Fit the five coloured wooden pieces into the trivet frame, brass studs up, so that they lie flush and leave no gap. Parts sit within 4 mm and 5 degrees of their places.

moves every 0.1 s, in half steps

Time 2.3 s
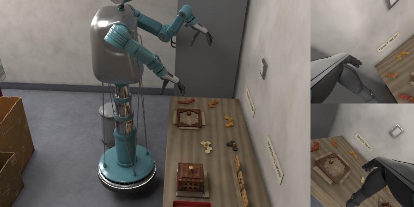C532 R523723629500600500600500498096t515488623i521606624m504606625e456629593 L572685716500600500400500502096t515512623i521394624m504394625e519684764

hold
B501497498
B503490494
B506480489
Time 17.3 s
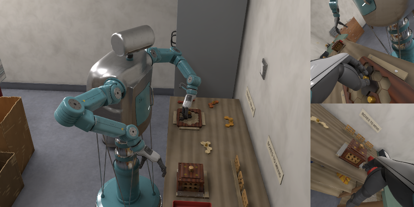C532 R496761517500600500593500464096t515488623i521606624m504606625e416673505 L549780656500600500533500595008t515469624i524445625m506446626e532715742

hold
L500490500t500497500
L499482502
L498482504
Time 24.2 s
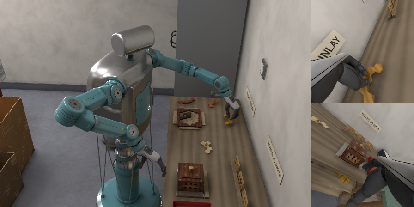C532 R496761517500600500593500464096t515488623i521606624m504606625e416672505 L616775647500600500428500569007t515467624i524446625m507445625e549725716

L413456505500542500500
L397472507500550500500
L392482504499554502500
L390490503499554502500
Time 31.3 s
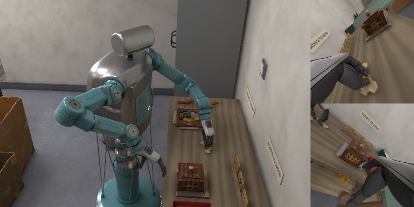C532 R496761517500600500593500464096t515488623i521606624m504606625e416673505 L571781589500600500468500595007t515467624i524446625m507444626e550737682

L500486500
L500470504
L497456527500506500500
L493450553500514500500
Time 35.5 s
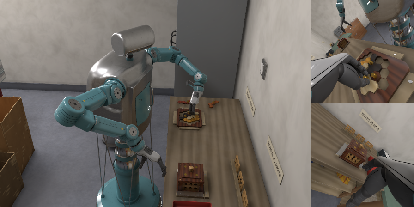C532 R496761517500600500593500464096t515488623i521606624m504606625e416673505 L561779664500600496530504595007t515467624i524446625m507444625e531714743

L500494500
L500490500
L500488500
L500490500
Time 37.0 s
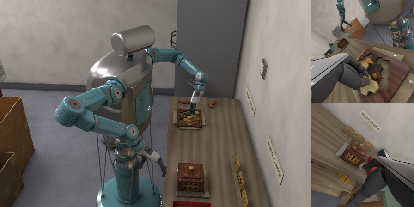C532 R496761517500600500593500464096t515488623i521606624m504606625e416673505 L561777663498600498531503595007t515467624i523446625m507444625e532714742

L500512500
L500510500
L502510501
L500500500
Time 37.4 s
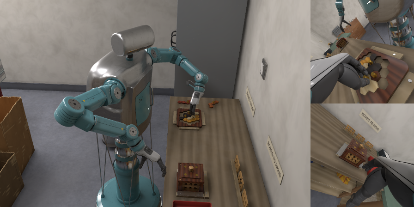C532 R496761517500600500593500464096t515488623i521606624m504606625e416672505 L561779664498600498531503595007t515467624i524446625m507445625e532715742

L500496500
hold
hold
hold
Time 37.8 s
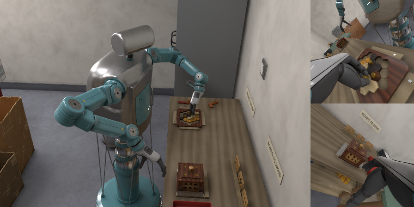C532 R496761517500600500593500464096t515488623i521606624m504606625e416673505 L561779664498600498531503595007t515467624i524446625m507445625e532715742

hold
hold
L502502501501500503500
L503504499499500508500
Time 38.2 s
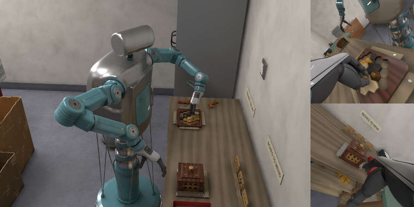C532 R496761517500600500593500464096t515488623i521606624m504606625e416672505 L561779664496600498531503595007t515467624i524445625m507444625e532715742

L503504499
L502504501
hold
hold
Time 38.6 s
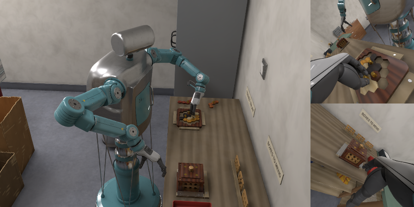C532 R496761517500600500593500464096t515488623i521606624m504606625e416672505 L561780664494600497531504595007t515467624i524445625m507445625e532716741

Lt499498499i500501500m499500500
Lt500499500m499500500
Lt500501500i500500499m501500500
L500496500i500499500m501499500
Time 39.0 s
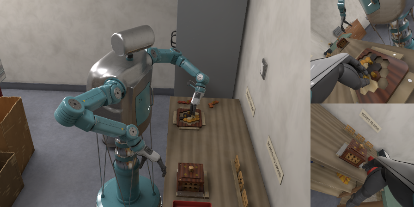C532 R496761517500600500593500464096t515488623i521606624m504606625e416672505 L561780664494600497531504595008t515468624i524445625m507444625e532716741

L500486500t500502500i500498500m501498500
L503476503t500503500i500497500m500497500
L520472519501498498500t500504500i500494500m500494500
L539472541502496496500t500508500i500488500m500489500
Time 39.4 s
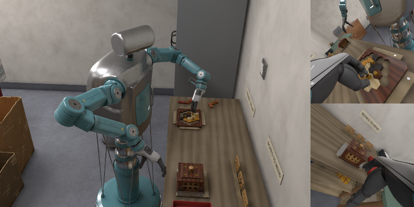C532 R496761517500600500593500464096t515488623i521606624m504606625e416673505 L564775667495600498530504595017t515471624i524440625m507439625e532714742

L556480556502496496500i500489500m499490500
L566488565502494496500t500503500
L571494569503494497500
L570498571503494497500
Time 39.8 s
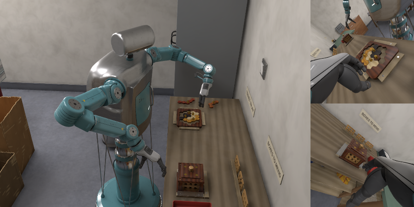C532 R496761517500600500593500464096t515488623i521606624m504606625e416672505 L578772681498600499526502597030t515476624i524431625m506431625e532711743

L569502568503494497500
L569502568502494494500
L566504565502494496500
L561506561503494499500
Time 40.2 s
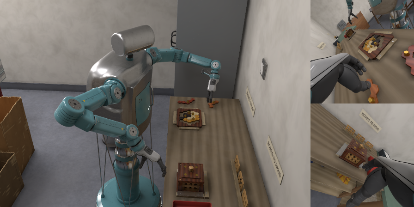C532 R496761517500600500593500464096t515488623i521606624m504606625e416672505 L593773695500600499522501598030t515476625i524431625m506431625e535713740

L551508550
L540510539501496498500
L525514524
L511514511
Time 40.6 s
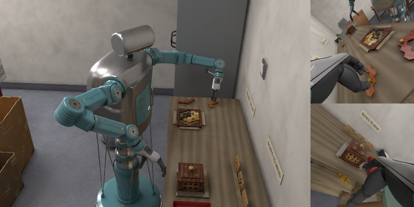C532 R496761517500600500593500464096t515488623i521606624m504606625e416672505 L600775702500600499519500598030t515476625i524431625m506431625e540716735

L503510503502500501500
hold
L501502498
hold
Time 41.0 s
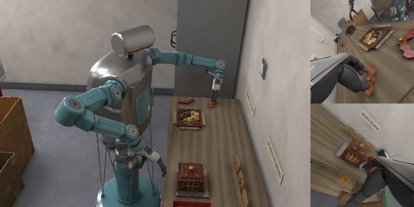C532 R496761517500600500593500464096t515488623i521606624m504606625e416672505 L600776702500600500519500598030t515476625i524431625m506431625e540717734

hold
hold
L500512500t500494500i500504500m500505500
L500524500
L500526500t500494500i500504500m500505500
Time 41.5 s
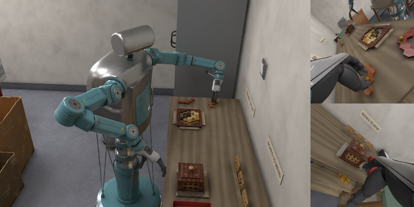C532 R496761517500600500593500464096t515488623i521606624m504606625e416673505 L600779702500600500519500598023t515472625i524433625m506434625e541718733

L499520502t500495500i500504500m500505500
Lt500496500i500504500m500505500
L500504500t500495500i500505500m500505500
Lt500495500i500505500m500505500
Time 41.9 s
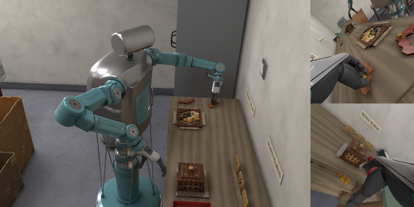C532 R496761517500600500593500464096t515488623i521606624m504606625e416673505 L600781703500600500519500598012t515466625i524438625m506440626e541719732

Lt500495500i500505500m500505500
Lt500500499i500505500m500505500
Lt500501499i500505500m500500499
Lt500498499i500502500m500501499
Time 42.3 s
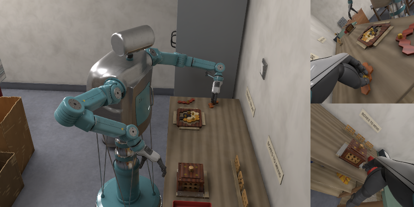C532 R496761517500600500593500464096t515488623i521606624m504606625e416673505 L600781702500600500519500598007t515466625i524444626m506444626e541719732

Lt500494499i499500499m500502499
hold
L500498500
L498484499i500501500e499486508
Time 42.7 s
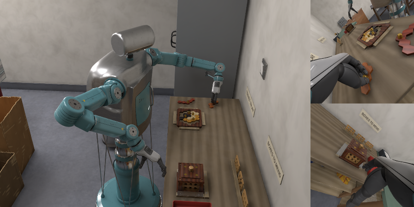C532 R496761517500600500593500464096t515488623i521606624m504606625e416673505 L600781702500600500519500598006t515464625i524443625m506444626e541719732

L494466498
L476452485500502500500
L450446468500506500500
L427456456500508500500
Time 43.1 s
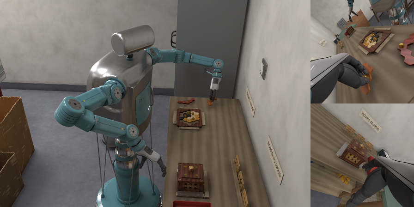C532 R496761517500600500593500464096t515488623i521606624m504606625e416673505 L595772699500600501521499598006t515464625i524443626m506443626e537713739

L412470447498508499500
L405484442497508501500
L405490442499508502500
L405496442499508502500
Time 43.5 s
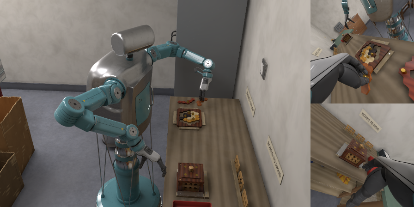C532 R496761517500600500593500464096t515488623i521606624m504606625e416673505 L575768687501600501527499596006t515464625i524443626m506443626e528705748

L405502442497508501500
L408508446497508501500
L415514449499508502500
L433524459499508502500
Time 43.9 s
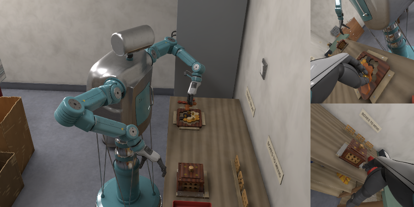C532 R496761517500600500593500464096t515488623i521606624m504606625e416673505 L556769676500600501533499595006t515464625i524443626m506443626e524701750

L452532471
L476530485
L492524494
L500516500
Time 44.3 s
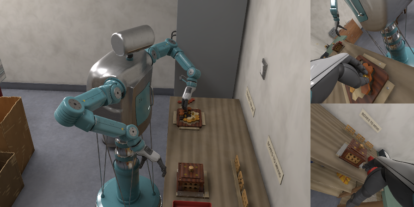C532 R496761517500600500593500464096t515488623i521606624m504606625e416673505 L549775672500600500535500594006t515464625i524443626m506443626e525704750

hold
hold
L500500500
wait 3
L502502501497504501500
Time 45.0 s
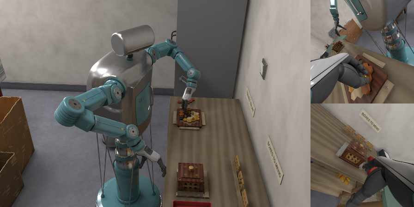C532 R496761517500600500593500464096t515488623i521606624m504606625e416673505 L549776672500600500535500594006t515464625i524443626m506443626e525704749

L503504503492508503500
L503506503491508505500
L501508503
L499510502
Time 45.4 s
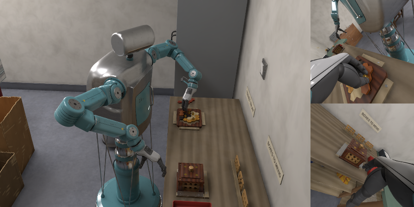C532 R496761517500600500593500464096t515488623i521606624m504606625e416673505 L550777672497600496539505592006t515464625i524443626m506443626e525706749

L500510500
L500508500
L500508500
L500506500
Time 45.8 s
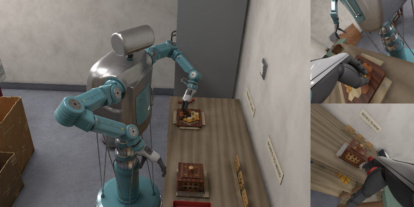C532 R496761517500600500593500464096t515488623i521606624m504606625e416673505 L550779672497600496539505592006t515464625i524443626m506443626e525707749

hold
hold
Lt500498500
Lt500499500i500501500m500501500
Lt500501500i500499500m500499500
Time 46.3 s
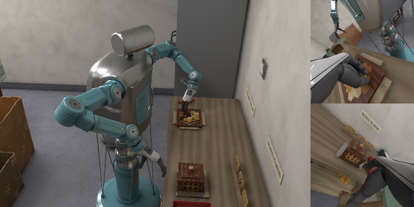C532 R496761517500600500593500464096t515488623i521606624m504606625e416673505 L550780672497600496539505592007t515464625i524442626m506443626e525707749

L500498500t500501500i500498500m500499500
L500488500t500502500i500498500m500498500
L500476504t500503500i500497500m500497500
L507470525501502498500t500506500i500495500m500493500
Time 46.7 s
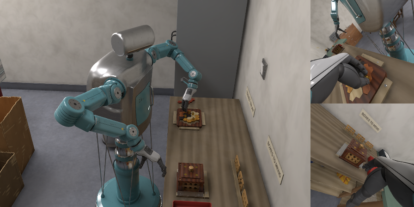C532 R496761517500600500593500464096t515488623i521606624m504606625e416673505 L550777673497600496539505592011t515466625i524440626m506441626e525705749

L511468550503502497500t500510500i500490500m500489500
L515478572503504499500
L520490587503506499500m500495499
L519500588503504499500
